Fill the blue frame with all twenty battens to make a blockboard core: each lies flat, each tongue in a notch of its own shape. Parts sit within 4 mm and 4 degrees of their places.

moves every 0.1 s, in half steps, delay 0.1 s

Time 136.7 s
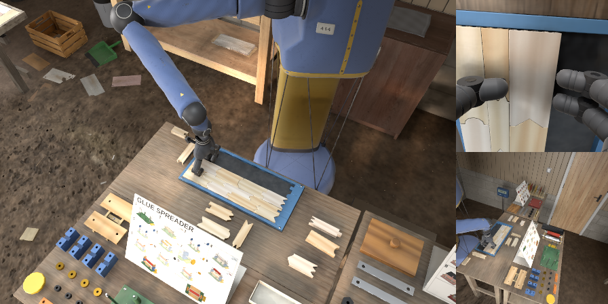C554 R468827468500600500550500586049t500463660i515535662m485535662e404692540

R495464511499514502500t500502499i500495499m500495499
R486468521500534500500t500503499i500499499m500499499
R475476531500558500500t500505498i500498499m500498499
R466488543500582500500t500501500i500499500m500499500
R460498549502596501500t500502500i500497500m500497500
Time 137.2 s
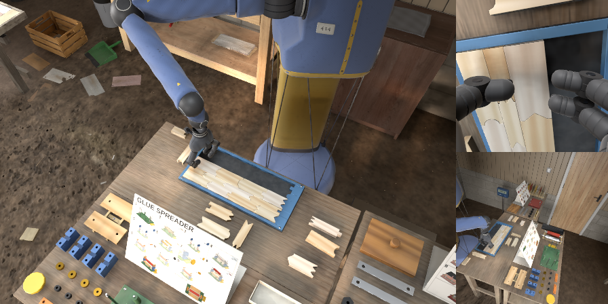C554 R464819472499600499572501570037t500470658i515530660m485530660e403692550

R457504553502598501500t500503499i500496499m500496499
R457508551500598500500t500499500i500500501m500500501
R463508546500590500500t500499501i500500501m500501501
R466508541500576500500t500498501i500501501m500501501
R475506532500560500500
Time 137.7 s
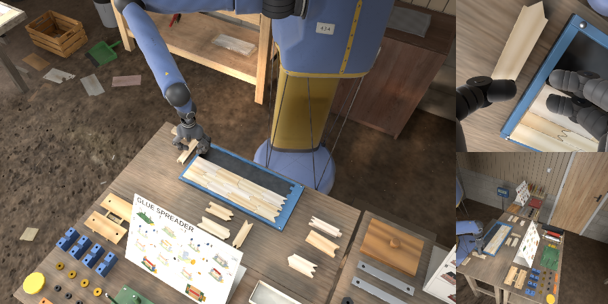C554 R451821486500600500597500477034t500471658i515528660m485528660e402693573

R484502521500540500500
R491500512500524500500
R496498507499510502500
hold
R503498503500500500500
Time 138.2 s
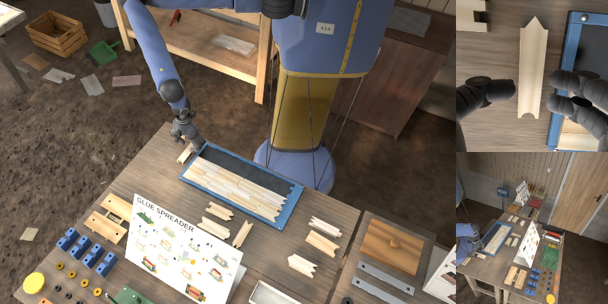C554 R447823491500600500587500451035t500471659i515528660m485528660e402692578

R504498501
hold
hold
R501504502
R501512502
R503518503
